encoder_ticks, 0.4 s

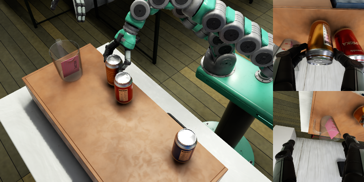R joints 41 17 5 -1 25 39 -141, 628 -653 381, 51 13 -85, -25 97 -1, 126, tips 0 -75 146, 12 74 147, -12 74 147. L joints -54 20 -3 2 -25 30 -40, 604 -402 255, 57 -5 -82, 8 100 0, 63, tips 0 44 145, 12 -37 147, -12 -35 146. Camera 1023 177 973, -43 -45 -78, -73 69 0
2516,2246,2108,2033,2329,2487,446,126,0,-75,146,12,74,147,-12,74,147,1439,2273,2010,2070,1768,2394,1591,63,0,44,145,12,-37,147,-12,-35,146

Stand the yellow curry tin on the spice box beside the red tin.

2516,2246,2108,2033,2329,2487,446,126,0,-75,145,12,73,147,-12,75,146,1439,2268,2010,2079,1769,2387,1600,48,0,30,144,12,-24,145,-12,-23,145
